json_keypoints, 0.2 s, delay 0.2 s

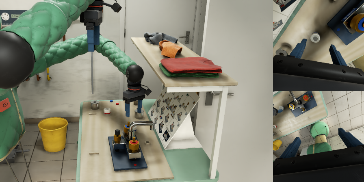R 538 -95 1376, 0 0 -100, 0 -100 0, 110. L 678 252 960, 0 -1 -100, -74 -67 1, 68. Camera 713 -1147 1593, -2 94 -35, 100 3 3
{"right": {"points": [537.8, -94.5, 1496.3, 537.6, -29.8, 1376.2, 537.5, -159.8, 1376.5]}, "left": {"points": [677.6, 252.8, 1080.4, 645.1, 222.1, 960.7, 710.0, 281.3, 960.1]}}

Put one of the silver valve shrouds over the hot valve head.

{"right": {"points": [537.9, -95.3, 1496.3, 537.6, -30.5, 1376.2, 537.6, -160.5, 1376.4]}, "left": {"points": [691.8, 356.6, 1055.7, 681.9, 313.5, 935.8, 702.8, 398.8, 935.6]}}
